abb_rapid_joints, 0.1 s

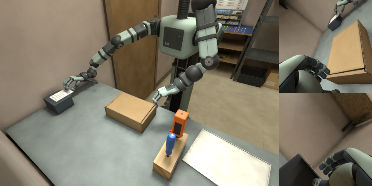R joints 82 14 -22 39 -35 55 -4, 743 -320 880, 81 16 -56, 54 12 83, 20, tips 13 23 104, 18 55 105, 3 56 105, -11 56 102. L joints 133 0 -31 117 -59 13 -49, 499 214 942, 15 -11 -98, -79 58 -18, 35, tips 12 -16 104, 18 -63 105, 3 -63 106, -11 -64 102. Torso joints 723. Base. Camera 922 507 1391, -55 -57 -61, -71 70 -2
T_ROB_R: MoveAbsJ [82.0,14.1,-22.4,39.3,-35.0,55.4,-3.7], vmax, fine, tool0;
T_ROB_R: g_MoveTo 19.7;
T_ROB_R: Set_thumb [12.9,23.3,104.4];
T_ROB_R: Set_index [17.6,55.4,105.2];
T_ROB_R: Set_middle [3.1,55.8,105.4];
T_ROB_R: Set_ring [-10.7,56.2,101.8];
T_ROB_L: MoveAbsJ [133.2,0.3,-30.5,117.2,-58.6,13.1,-48.9], vmax, fine, tool0;
T_ROB_L: g_MoveTo 35.3;
T_ROB_L: Set_thumb [12.2,-15.5,104.2];
T_ROB_L: Set_index [17.5,-63.5,105.2];
T_ROB_L: Set_middle [3.3,-63.5,105.5];
T_ROB_L: Set_ring [-10.9,-64.0,102.2];
Set_torso [723.2];
Set_base [0.0,0.0,0.0];

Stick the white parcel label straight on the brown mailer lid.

T_ROB_R: MoveAbsJ [82.5,13.9,-22.5,40.0,-35.2,55.6,-4.0], vmax, fine, tool0;
T_ROB_R: g_MoveTo 19.9;
T_ROB_R: Set_thumb [13.1,23.0,104.5];
T_ROB_R: Set_index [17.5,55.4,105.7];
T_ROB_R: Set_middle [3.1,55.6,105.6];
T_ROB_R: Set_ring [-10.7,56.6,101.9];
T_ROB_L: MoveAbsJ [133.3,0.6,-30.8,117.2,-58.8,12.8,-49.2], vmax, fine, tool0;
T_ROB_L: g_MoveTo 35.4;
T_ROB_L: Set_thumb [12.3,-15.9,104.2];
T_ROB_L: Set_index [17.5,-63.1,105.2];
T_ROB_L: Set_middle [3.4,-62.9,105.5];
T_ROB_L: Set_ring [-10.9,-63.5,102.2];
